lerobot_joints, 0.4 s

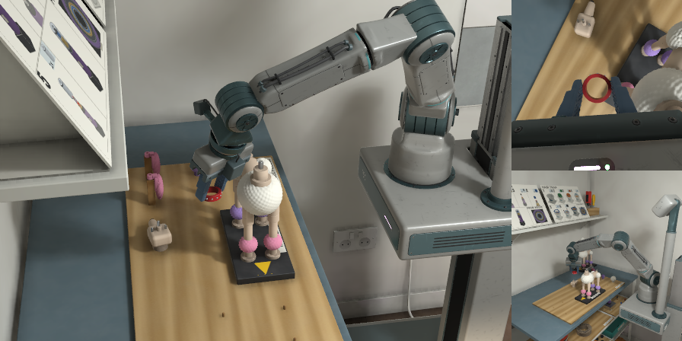R joints 112 -40 125 90 12 60 -110, 570 217 216, 22 -30 -93, -81 -58 0, 38. Torso joints 530. Camera 680 1471 1037, -13 -84 -53, -99 15 0
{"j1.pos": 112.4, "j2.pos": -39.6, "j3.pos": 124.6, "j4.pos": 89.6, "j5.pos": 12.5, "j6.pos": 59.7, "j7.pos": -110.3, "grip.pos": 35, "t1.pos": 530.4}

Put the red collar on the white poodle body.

{"j1.pos": 102.9, "j2.pos": -26.7, "j3.pos": 120.9, "j4.pos": 97.6, "j5.pos": 3.5, "j6.pos": 56.5, "j7.pos": -119.8, "grip.pos": 26, "t1.pos": 530.4}
